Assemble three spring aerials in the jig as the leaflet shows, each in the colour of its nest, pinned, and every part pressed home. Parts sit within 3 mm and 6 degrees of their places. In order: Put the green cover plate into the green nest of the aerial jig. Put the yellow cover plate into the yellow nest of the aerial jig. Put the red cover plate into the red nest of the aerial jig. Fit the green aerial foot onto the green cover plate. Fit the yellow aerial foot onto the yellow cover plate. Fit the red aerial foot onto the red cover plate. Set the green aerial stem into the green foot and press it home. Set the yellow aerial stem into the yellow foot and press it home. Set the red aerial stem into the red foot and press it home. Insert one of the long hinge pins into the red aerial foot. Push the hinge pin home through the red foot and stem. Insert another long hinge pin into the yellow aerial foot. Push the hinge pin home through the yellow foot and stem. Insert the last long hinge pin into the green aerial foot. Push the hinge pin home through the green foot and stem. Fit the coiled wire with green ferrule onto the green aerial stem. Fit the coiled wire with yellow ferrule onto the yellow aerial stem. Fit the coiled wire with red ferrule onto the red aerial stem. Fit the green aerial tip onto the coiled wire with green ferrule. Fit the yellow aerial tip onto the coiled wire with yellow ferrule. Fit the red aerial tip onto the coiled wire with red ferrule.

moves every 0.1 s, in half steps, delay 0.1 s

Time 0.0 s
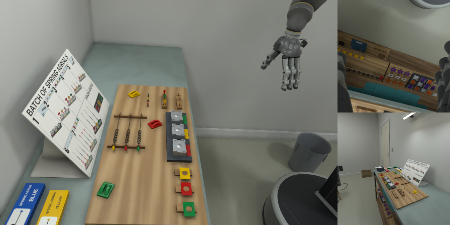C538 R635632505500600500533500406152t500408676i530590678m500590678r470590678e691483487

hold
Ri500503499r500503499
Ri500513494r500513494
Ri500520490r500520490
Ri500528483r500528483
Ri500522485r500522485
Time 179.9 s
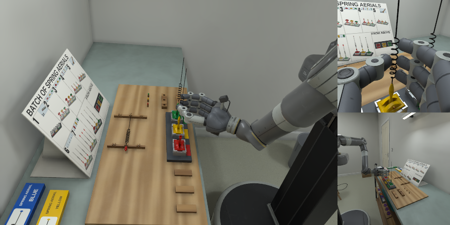C538 R528639442413499549549501587006t500485675i530515678m500514677r470513678e590555357

hold
R498522498
R498522498
R500522496
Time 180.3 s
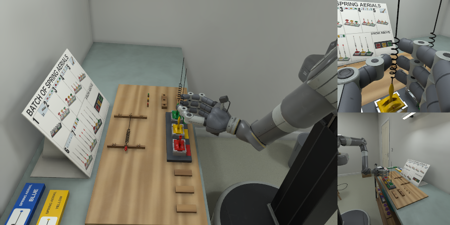C538 R528639442413499548548501587006t500485675i530515678m500514677r470513678e590555357

hold
hold
R498512498t500525487i500486494m500487494r500486494
R498504498t500509496i500495498m500495498r500495498
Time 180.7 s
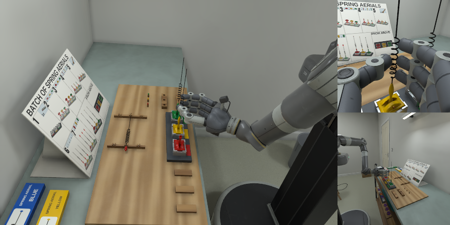C538 R528639442413499548548501587006t500485675i530515678m500514678r470514678e590555357

R500504498t500499500i500501500m500501500r500501500
R500504498t500498500i500502500m500502500r500502500
Rt500497500i500503500m500503500r500503500
R504502498t500496500i500504500m500504500r500503500
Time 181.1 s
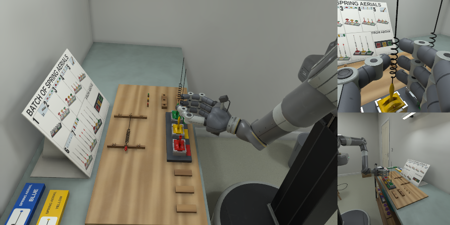C538 R528639442412501548548501588011t500482675i530517678m500517678r470516678e590554357

R522500484500502498500t500493500i500505500m500506500r500507500
R537498466497504494500r500505500
R523498453489512487500i500503500m500503500
R498498448484520478500e493380531
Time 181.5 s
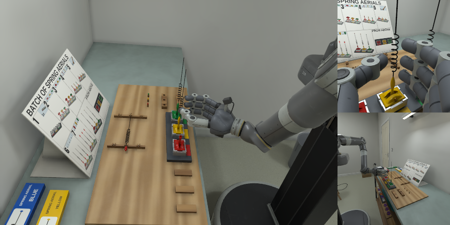C538 R533639437414505550550501586022t500476676i530521678m500522678r470522678e593546356

R484498447481522472500
R471502451475526469500
R455506458468530467500
R435514473462532466500
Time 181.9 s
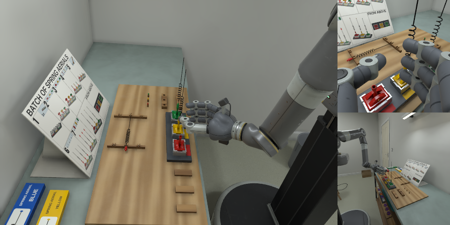C538 R530640426428531562566502575024t500475676i530523678m500523678r470522678e588518371

R420520488458534464500
R413524499456534466500
R414524505455532471500e444478631
R416526509455530473500
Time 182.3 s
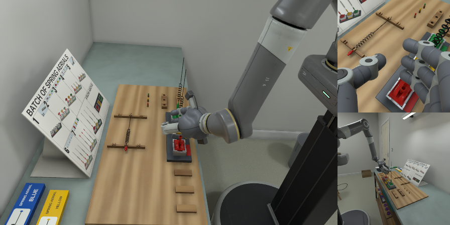C538 R513645423457564563584503555024t500475676i530523678m500523678r470522678e576508397

R422526518453530477500
R426528524454530481500
R427530532452530485500
R428532538448530487500
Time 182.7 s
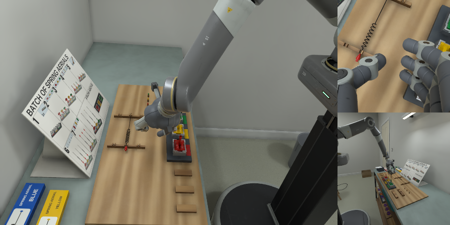C538 R497651425482588544594502533024t500475676i530523678m500523678r470522678e565514423

R428534542449532489500
R430536542449532489500
R443532532457526491500e482594613
R458524525467520493500e491582583
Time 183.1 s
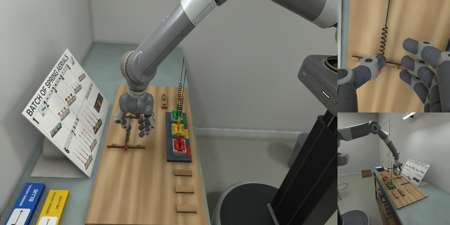C538 R481658433497599512600502510024t500475676i530523678m500523678r470522678e559532449

R480516516481512496500e499550546
Re502518518
hold
hold
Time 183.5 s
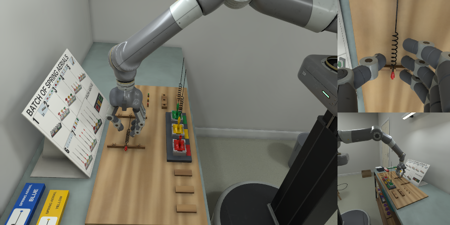C538 R477660435501600501600499503024t500475676i530523678m500523678r470522678e558539455

hold
hold
hold
hold
hold
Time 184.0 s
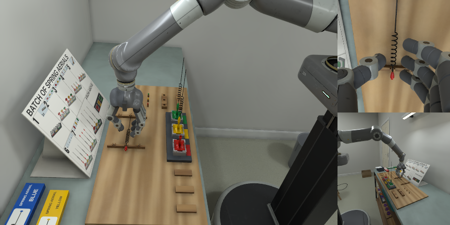C538 R478660435500600501600500503024t500475676i530523678m500523678r470522678e558538455

R502516498498500500500t500501500i500499500r500499500e499514508
R502530498t500507498i500496499m500497499r500496499e500528516
R502538500500502500500t500502500i500499500m500499500r500498500e500536518
R500534500t500508498i500495499m500495499r500495499e502534518
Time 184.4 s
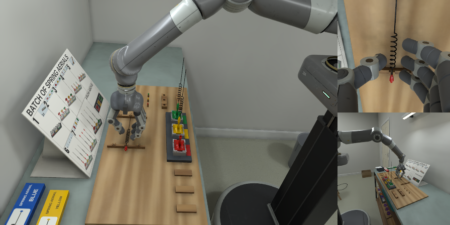C538 R478666434501600500600499502019t500478675i530521678m500521677r470520678e558544458

R502528500t500501500i500499500m500500501r500499500e499530514
R500522500t500498501i500501500r500501500e501522508
Ri500502501m500501501
R500504500
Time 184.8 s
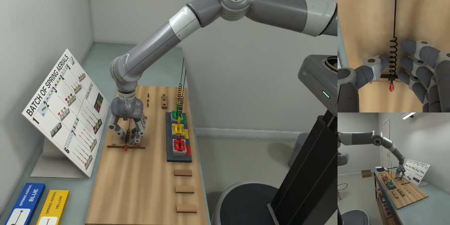C538 R478670434501600500600499502019t500479675i530520678m500521678r470520678e558549460

hold
hold
Rt500503500i500495500m500495500r500496500
Rt500504500r500495500
Ri500494499m500494499
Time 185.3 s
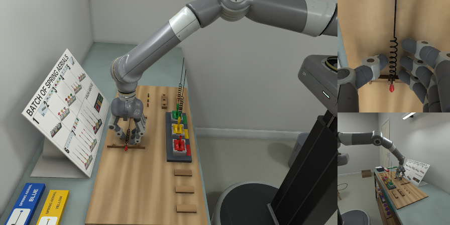C538 R478670434500600500600500502015t500479676i530518678m500518678r470518678e558549459

Rt500504500i500494499m500494499r500495500
Rt500504500i500495500m500494500r500495500
Rt500499500i500495500m500501500r500499500
Rt500509496i500496498m500496498r500496498
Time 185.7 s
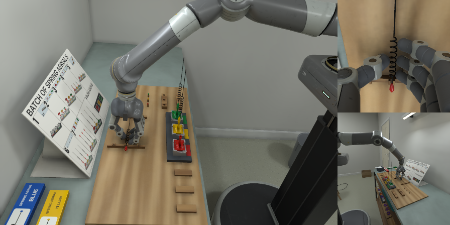C538 R478670434500600500600500502010t500481676i530514679m500514679r470515679e558549460

Rt500520491i500492495m500491495r500491495
Rt500528486i500488494m500486494r500486494
Rt500525487i500487494
Rt500524488i500486494r500486494
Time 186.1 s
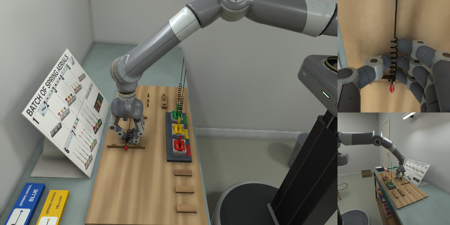C538 R478671434500600500600500502006t500484674i530514677m500514677r470514678e558549459

hold
Rm500486494
hold
hold
R500498500
hold
hold
R500498500
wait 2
R500490500
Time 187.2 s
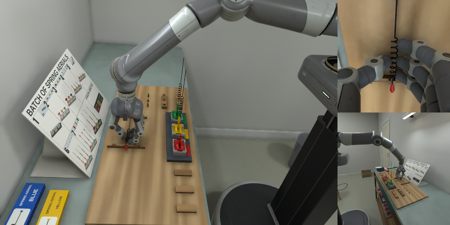C538 R478670434500600500600500502006t500484674i530514677m500514677r470514678e558549459

R502478500e505490513
R502460500e512480523
R506448499504496502500e510466515
R521442488517482504500e509432489
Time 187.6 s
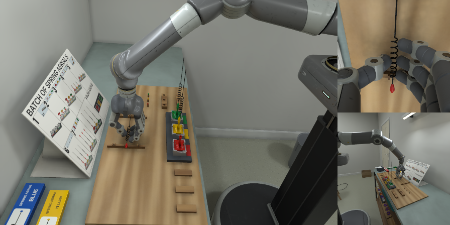C538 R478664434500600501600500502006t500484674i530514677m500514677r470514678e559544463

R540446476531468509500e510408465
R553454466539462510500e512404444
R557462468541458510500e512410426
R555466470541458512500e517412410
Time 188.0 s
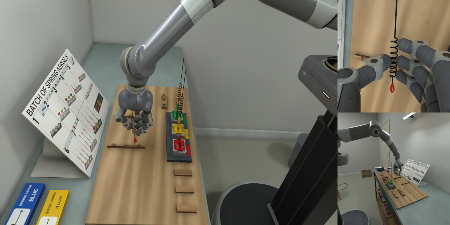C538 R487653430490597522596504526006t500484674i530514677m500514677r470514678e562523452

R557466470542458514500e520424407
R559464468540458518500e525434411
R559466470539460522500e527444417
R560468474535460526500e528454421
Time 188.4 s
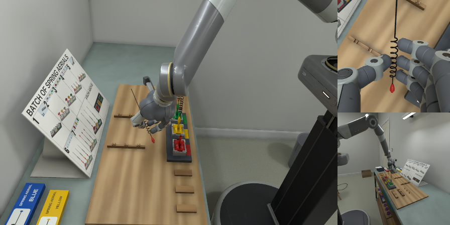C538 R499645424467584543582503557006t500484674i530514677m500514677r470514678e568508433

R558470474533458529500e524468425
R556470474531460529500e517482432
R550470477529464527500e510496439
R540478482523470524500
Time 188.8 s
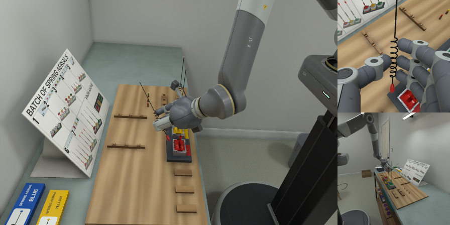C538 R511638418437563545560503580006t500484674i530514677m500514677r470514678e573503419

R529486485516478516500
R513492493509488509500
R504498500
hold
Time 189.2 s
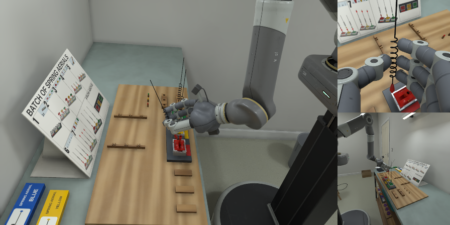C538 R516634416424551541547500588006t500484674i530514677m500514677r470514678e573504414

hold
R507502513500502500500
R517506528500502502500t500523490i500485494r500485494
R522508536500502502500
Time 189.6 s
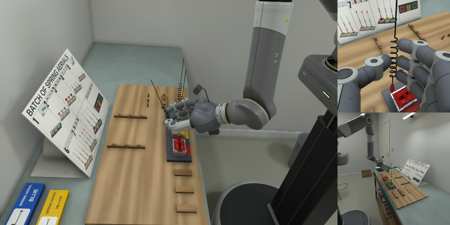C538 R517635418424551541548500588006t500484674i530514677m500514677r470514678e572504414

R519508532500502502500
R512510521
R507514509
R502512504
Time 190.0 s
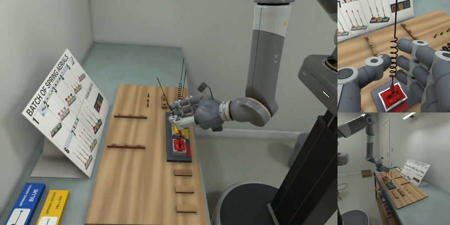C538 R521637424424550542549501587006t500484675i530514678m500514677r470514678e571506415

R500506500
R498502500
R498502500
R498502502
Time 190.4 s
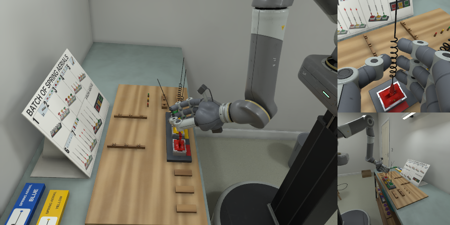C538 R521638424424550542549501587006t500484675i530514678m500514677r470514678e570507414

R498502502500500502500
R506500497505500513500
R513500493513500525500
R519502488517500528500
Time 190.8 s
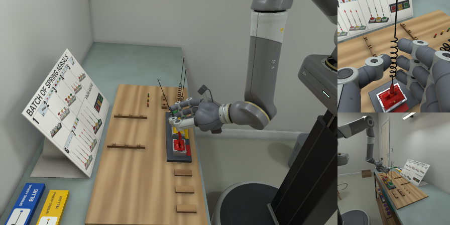C538 R521638424421543543549502587006t500484675i530514678m500514677r470514678e569513408

R521502488519500530500e493578412
R521502490518500532500
R521506488518502532500
R523508486520502532500
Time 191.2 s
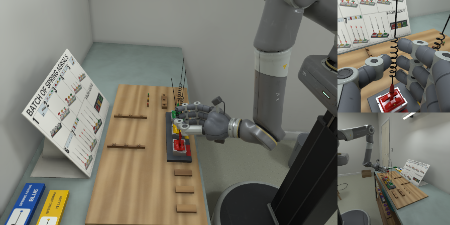C538 R525638422414519547548502588006t500484675i530514678m500514677r470514678e569529388

R521508488517500530500
R513506493510500519500
hold
hold
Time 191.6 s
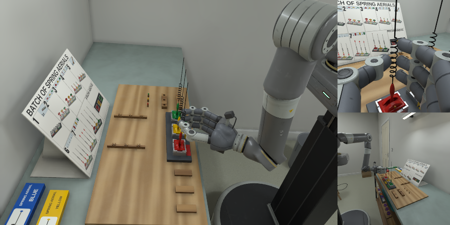C538 R529638419412500548548502588006t500484675i530514678m500514677r470514678e574541375

hold
R500508498500500500500t500526487i500482492m500485494r500483493e496510502
R500514500t500528485i500481491m500483493r500481492e494514503
R502514500t500529484r500481491
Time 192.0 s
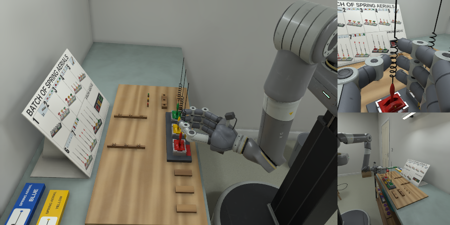C538 R529639419412499548548502588006t500484675i530513678m500514677r470514678e574542375

Rt500530482i500483492r500482492
hold
R500514500t500530483
hold
